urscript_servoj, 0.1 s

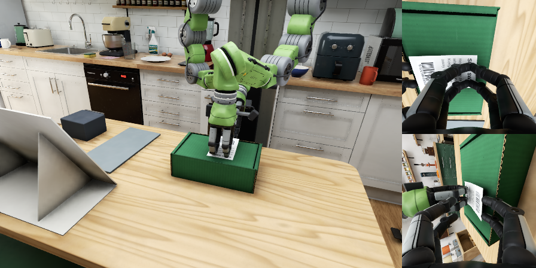R joints -53 -31 36 100 108 76 36, 464 24 983, 89 3 -45, -45 -1 -89, 46, tips 19 -31 147, 18 31 147, -18 32 146, -18 -31 147. L joints -20 13 44 51 129 135 -29, 561 27 952, 4 0 -100, 100 3 4, 0, tips 19 6 144, 18 -4 144, -18 -5 144, -18 5 144. Torso joints 779. Base. Camera 1172 165 1309, -86 -28 -44, -32 95 3
servoj([-0.9302, -0.5389, 0.6210, 1.7372, 1.8845, 1.3323, 0.6253]) # right
rq_move(162) # right
set_thumb([0.019, -0.031, 0.147]) # right
set_index([0.018, 0.031, 0.147]) # right
set_middle([-0.018, 0.032, 0.146]) # right
set_ring([-0.018, -0.031, 0.147]) # right
servoj([-0.3500, 0.2304, 0.7719, 0.8902, 2.2474, 2.3526, -0.5004]) # left
rq_move(255) # left
set_thumb([0.019, 0.006, 0.144]) # left
set_index([0.018, -0.004, 0.144]) # left
set_middle([-0.018, -0.005, 0.144]) # left
set_ring([-0.018, 0.005, 0.144]) # left
set_torso([0.779])
set_base([0.000, 0.000, 0.0000])

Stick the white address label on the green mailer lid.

servoj([-0.9312, -0.5400, 0.6213, 1.7381, 1.8842, 1.3334, 0.6249]) # right
set_middle([-0.018, 0.031, 0.146]) # right
servoj([-0.3471, 0.2306, 0.7547, 0.8903, 2.2646, 2.3389, -0.4909]) # left
set_thumb([0.019, -0.013, 0.134]) # left
set_index([0.018, 0.025, 0.127]) # left
set_middle([-0.018, 0.022, 0.128]) # left
set_ring([-0.018, -0.022, 0.128]) # left
